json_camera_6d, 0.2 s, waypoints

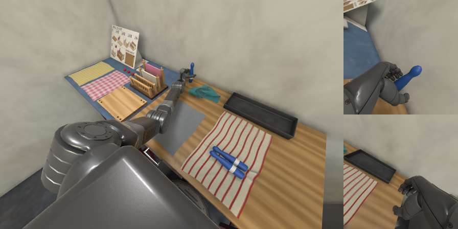R 534 114 323, -10 53 84, 65 -61 45, 42, tips 15 18 124, 21 75 126, 4 75 126, -12 76 122, -27 78 109. L 149 -309 855, 84 -32 44, 53 65 -54, 52, tips 15 -13 124, 21 -81 126, 5 -81 126, -13 -81 122, -28 -83 109. Base. Head 40 49. Camera 1365, -3 -62 -78
{"right": {"position": [0.534, 0.114, 0.323], "rotation": [-0.750, -0.597, 0.285, 0.654, -0.605, 0.453], "gripper": 0.042, "thumb": [0.015, 0.018, 0.124], "index": [0.021, 0.075, 0.126], "middle": [0.004, 0.075, 0.126], "ring": [-0.012, 0.076, 0.122], "little": [-0.027, 0.078, 0.109]}, "left": {"position": [0.149, -0.309, 0.855], "rotation": [0.112, -0.686, -0.719, 0.528, 0.654, -0.541], "gripper": 0.052, "thumb": [0.015, -0.013, 0.124], "index": [0.021, -0.081, 0.126], "middle": [0.005, -0.081, 0.126], "ring": [-0.013, -0.081, 0.122], "little": [-0.028, -0.083, 0.109]}, "base": [0.000, 0.000, 0.000], "head": [0.701, 0.863]}

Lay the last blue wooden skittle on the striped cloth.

{"right": {"position": [0.534, 0.114, 0.323], "rotation": [-0.750, -0.597, 0.285, 0.654, -0.606, 0.453], "gripper": 0.042, "thumb": [0.015, 0.018, 0.124], "index": [0.021, 0.075, 0.126], "middle": [0.004, 0.076, 0.126], "ring": [-0.012, 0.076, 0.122], "little": [-0.027, 0.078, 0.109]}, "left": {"position": [0.149, -0.309, 0.855], "rotation": [0.112, -0.686, -0.719, 0.529, 0.654, -0.541], "gripper": 0.046, "thumb": [0.015, -0.018, 0.124], "index": [0.021, -0.076, 0.126], "middle": [0.004, -0.076, 0.126], "ring": [-0.013, -0.076, 0.122], "little": [-0.028, -0.077, 0.109]}, "base": [0.000, 0.000, 0.000], "head": [0.701, 0.863]}
